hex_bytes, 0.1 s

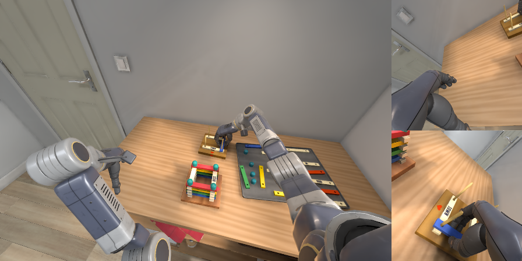R 147 582 587, 0 100 0, -96 0 27, 13, tips 15 32 124, 24 60 125, 6 60 125, -10 43 56, -22 41 51. L -242 422 288, 0 100 0, 13 0 -99, 96, tips 15 12 123, 21 -106 124, 4 -106 125, -13 -107 122, -28 -104 102. Base. Camera 626, 0 64 77, 100 0 0

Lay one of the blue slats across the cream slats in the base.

800800800800800800D818007D680780181B80780281C807800800800800800800800800800800800800000800800800800800800800800800800800800800800800800800800
